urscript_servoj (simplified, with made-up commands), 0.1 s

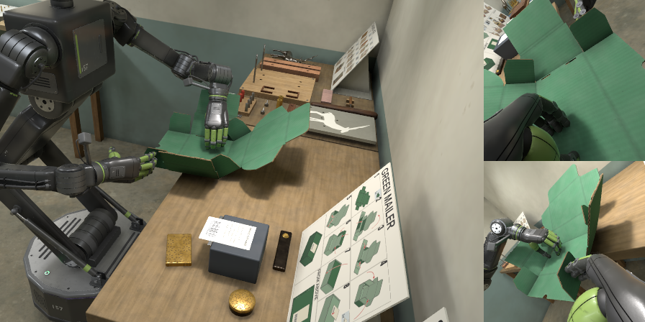R joints -23 36 11 118 110 -61 11, 304 -170 880, -25 95 -20, 97 23 -9, 96, tips 15 -12 123, 21 106 124, 4 106 125, -12 107 122, -28 104 102. L joints 51 26 -52 94 69 -78 -25, 473 49 839, -2 8 -100, -24 97 9, 36, tips 15 -22 124, 21 -72 125, 4 -73 125, -12 -73 121, -27 -75 109. Torso joints 382. Base. Camera 777 -1059 1507, -14 83 -54, 97 23 10
right: servoj([-0.3987, 0.6317, 0.1986, 2.0592, 1.9205, -1.0698, 0.1996])
right: rq_move(0)
right: set_thumb([0.015, -0.012, 0.123])
right: set_index([0.021, 0.106, 0.124])
right: set_middle([0.004, 0.106, 0.125])
right: set_ring([-0.012, 0.107, 0.122])
right: set_little([-0.028, 0.104, 0.102])
left: servoj([0.8906, 0.4560, -0.9063, 1.6368, 1.2008, -1.3676, -0.4334])
left: rq_move(159)
left: set_thumb([0.015, -0.022, 0.124])
left: set_index([0.021, -0.072, 0.125])
left: set_middle([0.004, -0.073, 0.125])
left: set_ring([-0.012, -0.073, 0.121])
left: set_little([-0.027, -0.075, 0.109])
set_torso([0.382])
set_base([0.000, 0.000, 0.0000])

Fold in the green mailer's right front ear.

right: servoj([-0.3812, 0.6166, 0.1284, 2.1327, 1.8397, -1.0016, 0.2757])
right: set_index([0.022, 0.106, 0.124])
right: set_middle([0.004, 0.106, 0.126])
right: set_ring([-0.013, 0.107, 0.122])
left: servoj([0.8844, 0.4519, -0.9221, 1.6266, 1.1840, -1.3698, -0.4303])
left: rq_move(143)
left: set_thumb([0.015, -0.021, 0.124])
left: set_index([0.021, -0.084, 0.127])
